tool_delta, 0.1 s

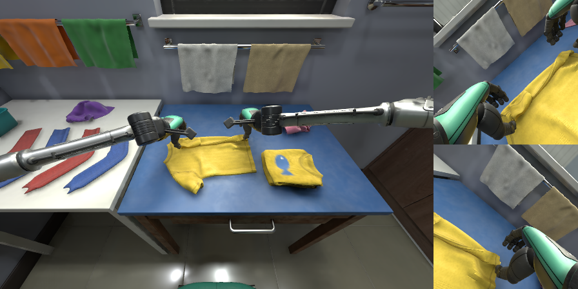R 106 394 464, -3 96 27, -9 -27 96, 44, tips 15 18 124, 21 76 125, 4 76 125, -12 76 121, -27 79 109. L -133 395 417, 3 97 23, -14 23 -96, 44, tips 15 -17 124, 21 -76 125, 4 -76 125, -13 -76 122, -27 -79 110. Base. Head 0 33. Camera 1217, 0 71 70, 100 0 0

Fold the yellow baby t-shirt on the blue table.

R496495489505500499500t500500500i500500499m500500500l499499501 L497507489496500500500t500500500i500500500l500500500 B500500500
